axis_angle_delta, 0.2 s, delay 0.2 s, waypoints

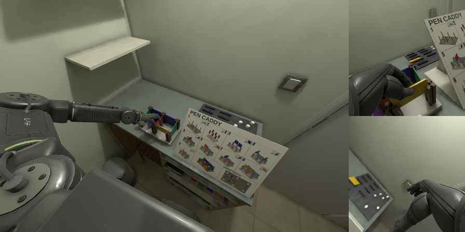R 525 -265 567, 0 0 -100, 100 0 0, 81, tips 13 -10 103, 18 89 104, 3 90 105, -11 90 102, -24 88 86. L 460 265 131, -1 -47 -88, -97 21 -10, 0, tips 14 -33 105, 20 -46 105, 7 -44 106, -8 -36 47, -18 -35 43. Base. Head 23 49. Camera 125 31 678, 61 26 -75, 39 -92 0

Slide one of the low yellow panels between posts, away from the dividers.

right position: 0.0 -0.1 0.0
left position: 0.0 -0.1 -2.6; rotation: 0.97 -0.23 0.07 10.4; thumb: 0.1 -1.5 -0.6; index: -0.2 0.7 -0.3; middle: -0.2 0.8 -0.4; ring: 0.0 0.0 0.0; little: 0.1 0.1 0.1
base: 0.0 0.0 0.1
